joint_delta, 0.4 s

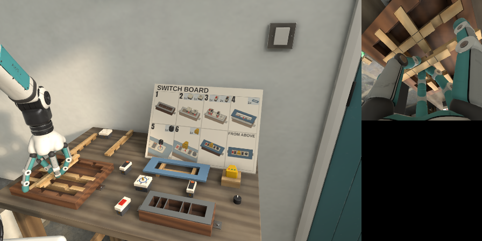R joints -8 8 127 -1 46 118, 459 53 50, 0 -2 -100, -33 -95 2, 13, tips 0 -16 147, 89 -29 145, 8 11 146, -8 11 146, -89 -29 145. Torso joints 547. Base. Camera -176 -328 497, 91 -5 -40, -6 -100 -2

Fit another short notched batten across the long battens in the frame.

R495514496490499509488t500507497i505498498m502498500r499496499l496499498 B500500500
